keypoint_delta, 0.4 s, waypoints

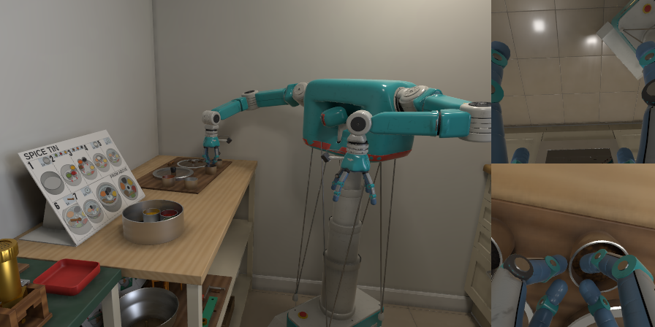R -159 427 1642, 0 100 1, -74 1 -68, 20, tips 0 -16 123, 17 0 123, 0 17 123, -16 0 123. L 328 345 976, 0 100 0, -56 0 83, 126, tips 0 73 123, 73 0 123, 0 -73 123, -73 0 123. Base. Camera 492, 1 26 97, 100 -2 0

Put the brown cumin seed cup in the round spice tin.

R500513500490501490510501509t500507500i493500500m500492500r508500500 L501500500499500501499499501 B500500500
